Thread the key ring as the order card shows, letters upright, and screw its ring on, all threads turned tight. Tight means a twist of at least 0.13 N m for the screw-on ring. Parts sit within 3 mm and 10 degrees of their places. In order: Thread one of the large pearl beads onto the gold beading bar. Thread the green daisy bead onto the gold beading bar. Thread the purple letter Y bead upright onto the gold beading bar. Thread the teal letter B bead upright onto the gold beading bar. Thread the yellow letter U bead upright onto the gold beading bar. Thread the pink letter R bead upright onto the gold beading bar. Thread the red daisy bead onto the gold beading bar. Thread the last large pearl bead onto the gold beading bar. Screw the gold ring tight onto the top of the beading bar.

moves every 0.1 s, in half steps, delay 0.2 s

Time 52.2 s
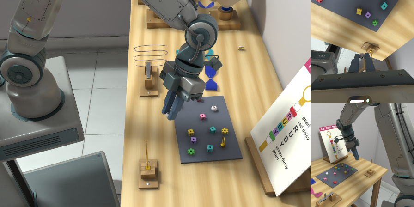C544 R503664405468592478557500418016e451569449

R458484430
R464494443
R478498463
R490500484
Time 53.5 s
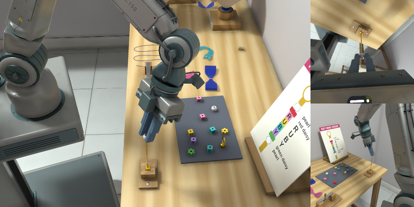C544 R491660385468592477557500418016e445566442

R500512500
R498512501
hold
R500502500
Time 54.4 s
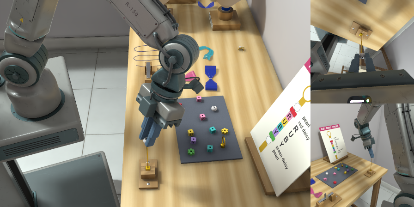C544 R491664385468592477557500418016e446567441

R500574500e540524500
R498574501e541526496
R498570501e538526493
R500550500e528520494
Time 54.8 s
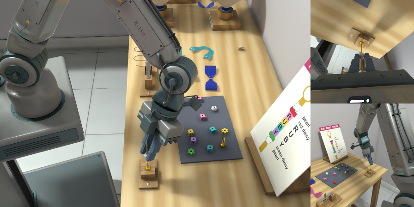C544 R491680385468592477557500418016e454571441

R500526500e516512496
R500510500
hold
hold
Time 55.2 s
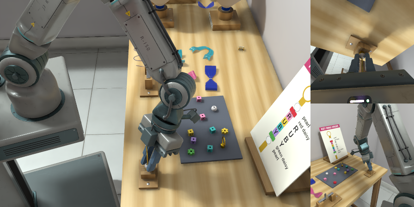C544 R490689385468592477557500418016e460575440

hold
R500500500500500500515
hold
hold
hold
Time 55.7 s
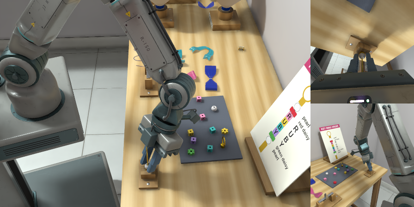C544 R490689385468592477557500418031e460576440

R512494510
R537484525
R564482541500504500500
R583488549500508500500
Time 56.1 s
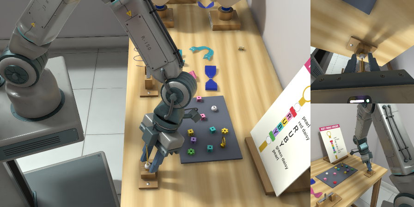C544 R492688386468592477557500418031e460576440

R590496548500510500500
R587504545500510500500
R571512538500508500500
R554520527500506500500
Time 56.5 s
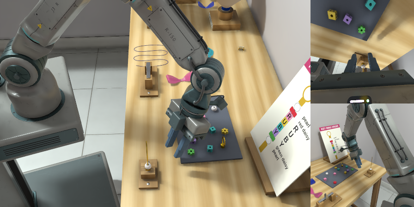C544 R510686396467592479553500415031e466580444

R534518518502504499500
R515508507
hold
hold
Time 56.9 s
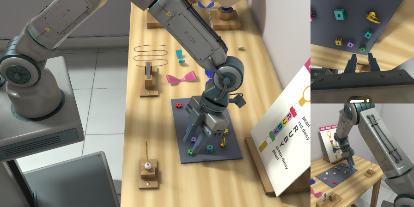C544 R520690402466592481549501413031e474587445

hold
R497518499
R497532499
R497532499
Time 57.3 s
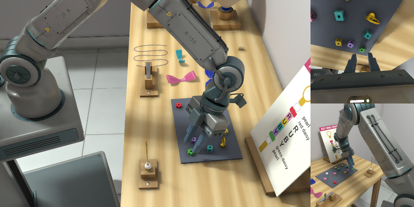C544 R520690401466592481549500413031e474587445

R500520500
R498510501
hold
hold
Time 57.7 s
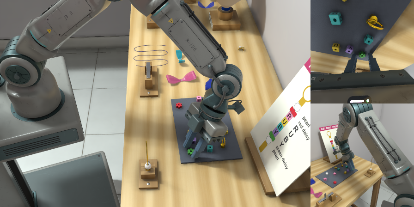C544 R520695401466592481549500413031e476590445

hold
R500500500500500500469
hold
hold
hold
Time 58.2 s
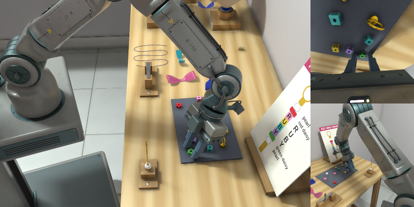C544 R519696401466592481549500413018e476590445

R497486499
R492460495
R481434490
R470420483
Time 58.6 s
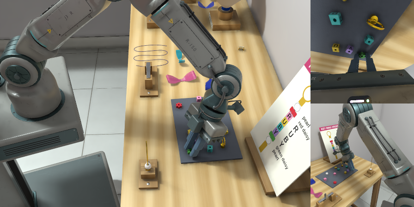C544 R519695401466592481549500413018e476589445

R460414476
R452414473
R444420469500498500500
R439426467
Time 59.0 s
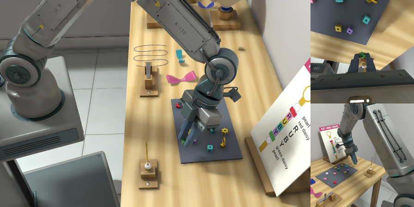C544 R513679398466592481549500413018e466580444

R437438465
R437452465
R444468467
R453484475
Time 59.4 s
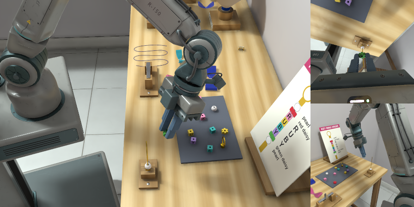C544 R501663391467592481550500413018e453570443

R469494484
hold
R497500497
hold
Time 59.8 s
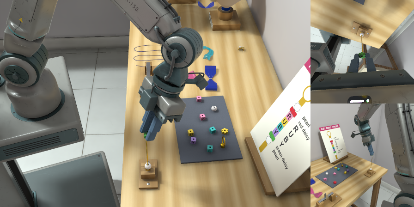C544 R491659385467592481550500413018e445566441

R500500500
R500506500
R502514499
R500520500
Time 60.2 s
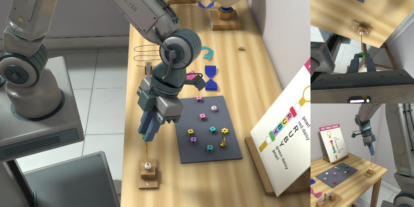C544 R490659385466592481550500413018e445566441

R500520500
R500536500e521510505
R500566500
R500590500
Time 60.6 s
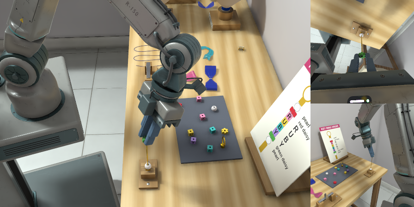C544 R490663385466592481550500413018e447567441

R500596500
R500578500
R500546500
R500518500
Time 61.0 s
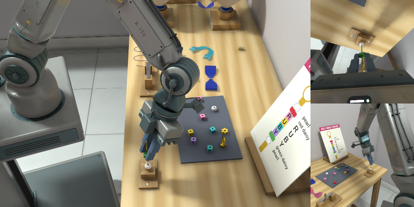C544 R490679385466592481550500413018e456572440

hold
R501500502
hold
hold
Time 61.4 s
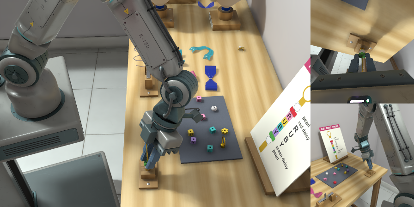C544 R490686385466592481550500413018e459575440

R500500500500500500512
hold
hold
hold
R511494507500498500500
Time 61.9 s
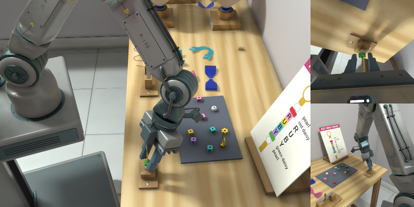C544 R490686385467592481550500413030e459575440

R533486520
R548486527503490497500
R547492530509478495500
R540498528512470491500
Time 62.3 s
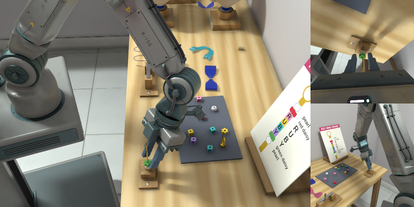C544 R493684387467592481551500414030e460575441

R538502529514466491500
R536504529514466491500
R537504531514466491500
R535506532514466491500
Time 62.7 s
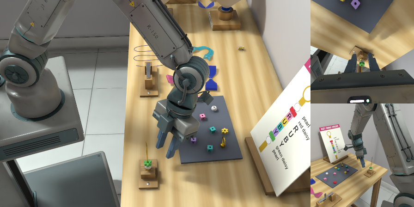C544 R503684393475595482567503426030e458574441

R537508531513466489500
R537508531514466491500
R536508534514466491500
R536510534514466491500
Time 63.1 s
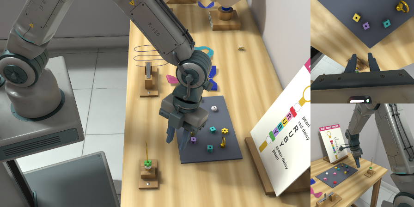C544 R510685400486598486584504445030e457573439

R533514533514468491500
R532516531514468491500
R529520528513468489500
R520516520510476492500
